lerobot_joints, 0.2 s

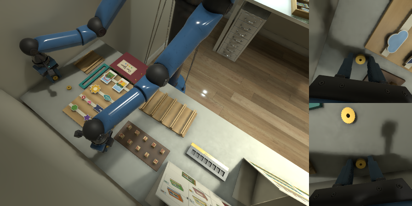R joints 8 43 62 0 -105 77, 664 -293 18, -1 0 -100, 99 10 -1, 38. L joints -2 54 40 0 -94 116, 714 197 19, 0 0 -100, -91 -41 0, 38. Torso joints 577. Base. Camera 729 433 788, -39 -25 -89, -67 74 8
{"right_j1.pos": 7.5, "right_j2.pos": 42.6, "right_j3.pos": 61.7, "right_j4.pos": -0.2, "right_j5.pos": -104.7, "right_j6.pos": 76.6, "right_grip.pos": 40, "left_j1.pos": -1.6, "left_j2.pos": 54.0, "left_j3.pos": 40.2, "left_j4.pos": 0.1, "left_j5.pos": -94.1, "left_j6.pos": 115.8, "left_grip.pos": 41, "t1.pos": 576.8, "forward.pos": 0.0, "left.pos": 0.0, "turn_left.pos": 0.0}

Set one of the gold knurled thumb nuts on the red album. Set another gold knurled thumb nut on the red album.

{"right_j1.pos": 7.5, "right_j2.pos": 42.5, "right_j3.pos": 61.4, "right_j4.pos": -0.2, "right_j5.pos": -104.2, "right_j6.pos": 77.0, "right_grip.pos": 0, "left_j1.pos": -1.6, "left_j2.pos": 54.2, "left_j3.pos": 38.9, "left_j4.pos": 0.1, "left_j5.pos": -93.1, "left_j6.pos": 115.8, "left_grip.pos": 0, "t1.pos": 576.8, "forward.pos": 0.0, "left.pos": 0.0, "turn_left.pos": 0.0}
